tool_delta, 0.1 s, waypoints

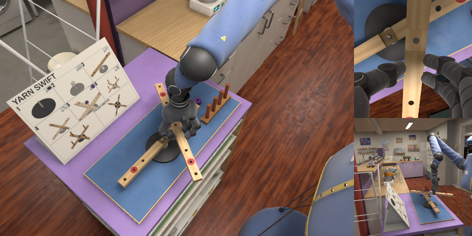R 10 770 488, 1 100 0, 94 -1 33, 23, tips 0 -22 176, 15 24 178, -15 24 177. Camera 908, 0 81 59, 100 0 0

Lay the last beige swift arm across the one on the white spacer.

R501484514500500456486t500528486i500476490m500476491
